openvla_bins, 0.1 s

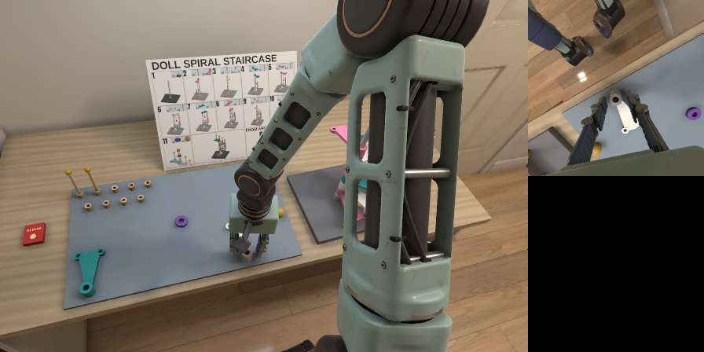R -39 173 796, -11 63 77, -99 -5 -10, 42. Base. Camera 770, 10 -63 -77

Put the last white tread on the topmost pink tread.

128 128 128 128 128 128 38 128 128 128
